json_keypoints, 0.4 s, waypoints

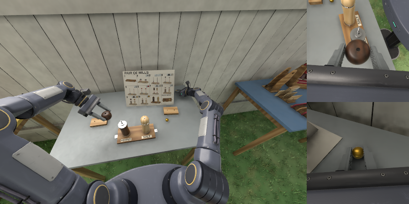R 788 -369 17, 75 44 -50, 50 -87 0, 23. L 434 202 219, -23 -67 -71, -95 32 0, 53. Base. Camera 53 -13 697, 67 -11 -73, -15 -99 0
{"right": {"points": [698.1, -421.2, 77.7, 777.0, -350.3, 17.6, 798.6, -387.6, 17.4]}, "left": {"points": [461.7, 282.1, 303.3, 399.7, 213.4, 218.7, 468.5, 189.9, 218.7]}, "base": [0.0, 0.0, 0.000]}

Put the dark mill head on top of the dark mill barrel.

{"right": {"points": [698.2, -421.1, 77.6, 782.9, -360.2, 17.4, 792.9, -377.5, 17.3]}, "left": {"points": [436.2, 208.5, 296.6, 378.9, 138.1, 212.0, 438.4, 117.8, 211.9]}, "base": [0.2, 0.1, 0.000]}
